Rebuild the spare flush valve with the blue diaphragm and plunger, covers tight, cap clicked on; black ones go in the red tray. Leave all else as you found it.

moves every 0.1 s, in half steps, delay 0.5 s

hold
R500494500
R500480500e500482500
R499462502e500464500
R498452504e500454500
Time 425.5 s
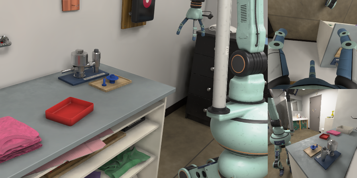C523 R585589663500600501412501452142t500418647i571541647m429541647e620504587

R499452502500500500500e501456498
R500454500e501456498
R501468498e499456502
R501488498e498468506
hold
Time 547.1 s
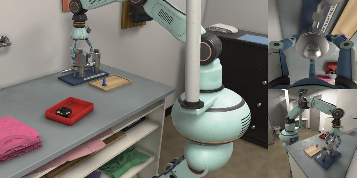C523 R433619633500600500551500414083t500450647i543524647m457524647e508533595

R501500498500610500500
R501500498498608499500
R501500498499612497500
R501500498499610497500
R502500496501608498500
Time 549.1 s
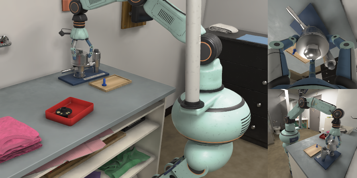C523 R434619633500600501551499586083t500451647i543525647m457525647e508533595

R500500500500572500500t500504500i494497500m506497500
Rt500499500i501500500m499500500
R500500500500470500500t500497500i502501500m497501500
R500500500499424502500t500495500i503502500m495502500
R500500500499404502500t500495500i504502500m496502500
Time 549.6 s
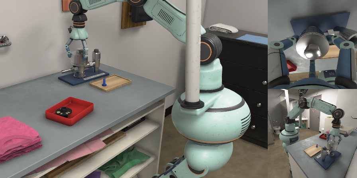C523 R433619633500600500600500501083t500451647i543525647m457525647e507533595

R500500500500400500500i503501500m498501500
R500500500500400500500t500499500i501500500
R500500500500398500500
R500500500499400502500
R500500500499398502500
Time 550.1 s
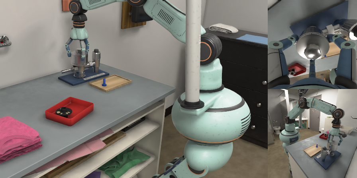C523 R433619633500600500599500515092t500446647i546527647m453527647e508533595

R500500500500400500500
R500500500500398500500
R500500500500400500500
R500500500500402500500
R500500500499400502500
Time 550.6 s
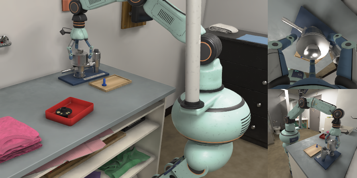C523 R433619633500600500545500589095t500444647i548528647m452528647e508533595

R500500500499398502500
R500500500500400500500
R500500500500398500500
R500500500500398500500
R500500500500400500500
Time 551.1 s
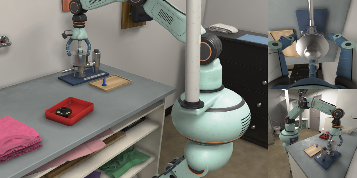C523 R433619633500600501464499593095t500444647i548528647m452528647e508533595

R500500500500400500500
R500500500500406500500t500506500i495497500m505497500
R500500500500436500500t500502500i498499500m501499500
R500500500500468500500t500507500i492495500m508495500
R500500500500488500500t500499500i496498500m504498500
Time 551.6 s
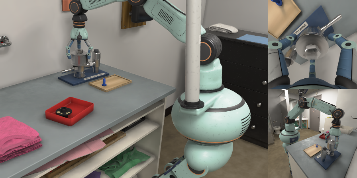C523 R433619633500600500403500523095t500444647i548528647m452528647e508533595

Rt500498500i496498500m500501500
Rt500505499i494497499m506497499
Rt500512499i486492498m514492498
R500500500500508500500t500520498i477487495m524486495
R499500502500542500500t500531493i463479487m537479487
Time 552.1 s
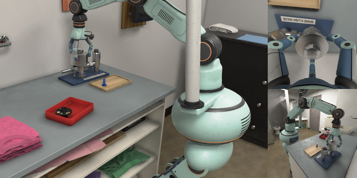C523 R433619633500600500410500456086t500448647i544525647m456525647e508533595

R499500502500576500500t500538489i455475479m545474480
R499500502500594500500
R498500504500598500500i454475479m544473480
R498500504500600500500
R498500504500598500500
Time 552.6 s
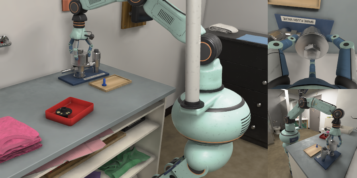C523 R433619633500600500405500468082t500449647i542524647m458525647e507533595

R500500504501596498500
R500500504501594498500
R500500504500582500500
R500500504500566500500
R500500504501552498500
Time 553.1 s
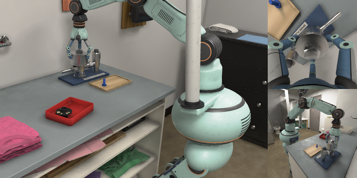C523 R433619633500600500412500547082t500450646i542523646m459525646e507533595

R502500505501542498500
R502500505500534500500
R502500505500528500500i454477479m543472479
R502500505500526500500
R502500505499526497500
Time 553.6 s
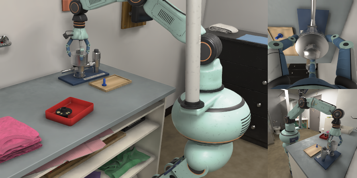C523 R433619634500600500468500595082t500450646i542523646m458525646e508533595

R502498505499528497500
R502498505500528500500
R502498505500526500500
R502498505501528498500
R502498505501528498500
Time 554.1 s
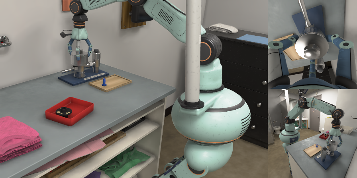C523 R434619634500600500499500600082t500450646i542523646m459525646e508533595

R502498505500526500500
R502498505500522500500t500538489i452480479m541471480
R499500502500494500500i451483480m539469480
Ri450485480m538467481
hold
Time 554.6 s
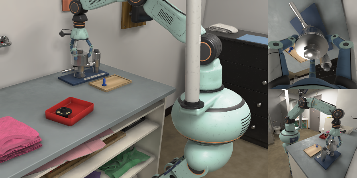C523 R434619634500600501522499598082t500449646i542522646m459525646e508533595

Rm541469480
hold
Rt500524496i470487492m528480492
Rt500504500i494498500m505496500
Rt500498500i501501500m499501500
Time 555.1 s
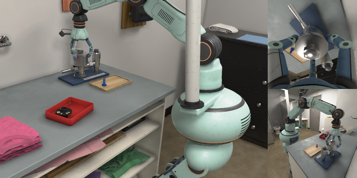C523 R433619634499600500524500597081t500450646i542522646m459526646e508533595

Rt500497500i503502500m497502500
Rt500493500i507506500m493503500
Rt500493500i507507500m493503500
Rt500496500i504505500m495501500
Rt500501500
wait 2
R500482500
R500462500t500507500i495497500m505497500
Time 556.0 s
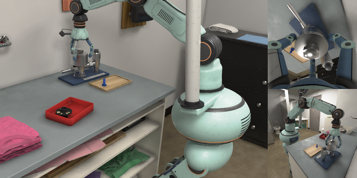C523 R434619634500600500525500597099t500441646i550528647m451529647e508533595

R502440501t500513500i490494500m510494500
R507430505500504500500i490494500m510494500
R520446521500514500500t500508500i490494500m510494500
R532470537500524500500t500501500i498499500m501499500
R544488550499532497500t500510498i487493497m512493497
R549494554499536497500t500504500i496498500m504497500
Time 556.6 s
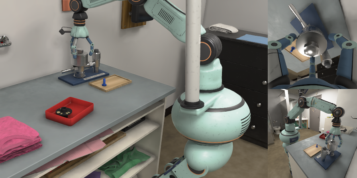C523 R434615634500600500525500597097t500444647i549528647m451528647e508532595

R552496558500536500500t500504500i497498500m503498500
R551496555500534500500t500509499i489494498m512493498
R545498549500532500500t500521494i474485490m526485490
R534504540500526500500t500499501i502501501m498502501
R521516524501516498500
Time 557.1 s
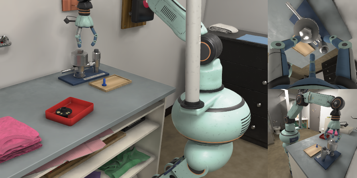C523 R440604641500600500540500592068t500457646i536521646m464521646e513527597

R509528510
R501520503
R500506500500500500500
Rm499500500
hold
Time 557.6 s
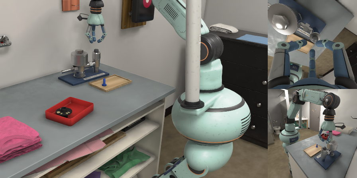C523 R453604655500600500567500574038t500470645i522513644m478513644e520524603

hold
R498516499
R498534499
R498554499
R500564500
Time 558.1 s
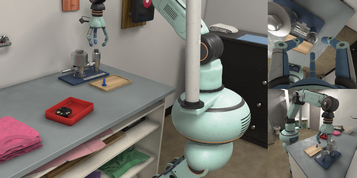C523 R454607656500600500568500574059t500463647i532519647m468519647e520525603

R501558498
R501542498
R500522500
hold
hold
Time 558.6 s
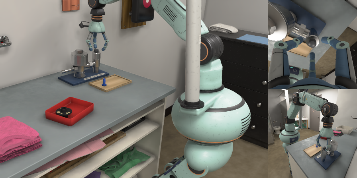C523 R454617656501600500568500574059t500463647i532519647m467519647e518528605

Rt500507500i495497500m506497500
Rt500513500i490494500m511494500
Rt500513500i489494500m511494500
Rt500501499i498499499m502499499
Rt500511495i486492494m512492494
Rt500522489i473484485m526485485
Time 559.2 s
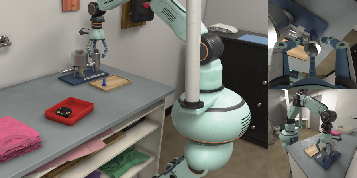C523 R454623656500600500568500574059t500463647i532518647m468519647e517530605

Rt500530485i465480477m533480478
hold
Ri467480478m532481479
hold
hold
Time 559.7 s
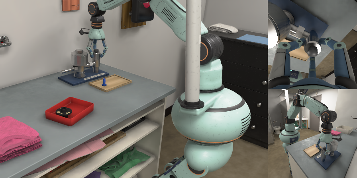C523 R454623656500600500568500574041t500471646i525515646m476514646e517530605

hold
hold
R500496500
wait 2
R502496501500490500500
R502496501500476500500
R500496500500458500500
R502496501500440500500i469477478
R502496501499418502500t500528486i471474479m534486479
R502496501499404502500i473472479m536488479
R502496501500398500500
R500496500502396501500
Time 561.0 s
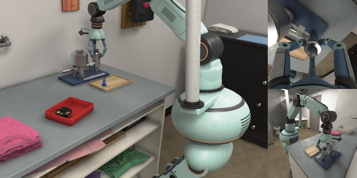C523 R454623656501600500558500581039t500472646i523517646m475511646e517530605

R498496499499398502500i470474478m533487480
R498496499499398502500
R498496499499398502500
R498496499500398500500
R498496499500398500500
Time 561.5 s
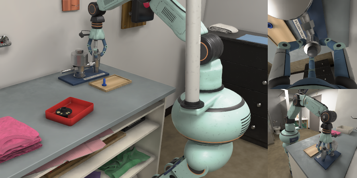C523 R454623656501600500490500599039t500472646i524516646m477511645e517530605

R497496497499396502500
R499496497499398502500
R500496496500398500500i469474477
R500496496500398500500
R500496496499396502500
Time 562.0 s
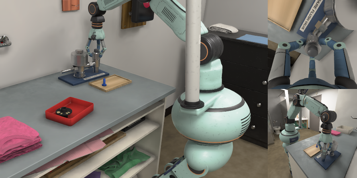C523 R454623657500600500408500540039t500472646i526515646m478513645e517530606

R502496496499398502500
R502496496499398502500
R502496496500396500500
R503496497500398500500
R503496497499398502500
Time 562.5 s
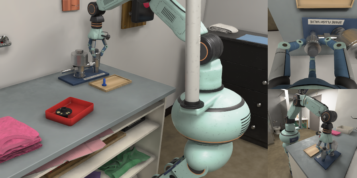C523 R453623657500600500415500448039t500472646i526515646m478513645e517530605

R503496497499398502500m531486481
R505496498500400500500
R504496500500406500500t500522490i475479484m524489487
R504496500500438500500t500508498i491492497m509496497
Rt500499500i501500500m499500500
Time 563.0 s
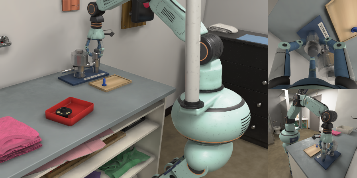C523 R453623656500600500484500401039t500472646i526514646m478513645e517530605

Rt500497500i502501500m498502500
Rt500496500i504502500m497503500
hold
Ri502501500
Rm498501500
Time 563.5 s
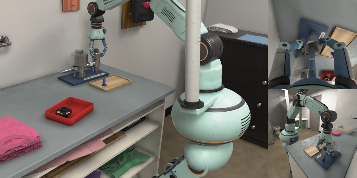C523 R453623655500600500562500421040t500472646i527515646m478513646e517529605

R500500500498508499500t500499500m497501500
R500500500498546499500m497501500
R500502500500586500500t500499500
R500502500500606500500t500499500m498501500
R500500500501610498500
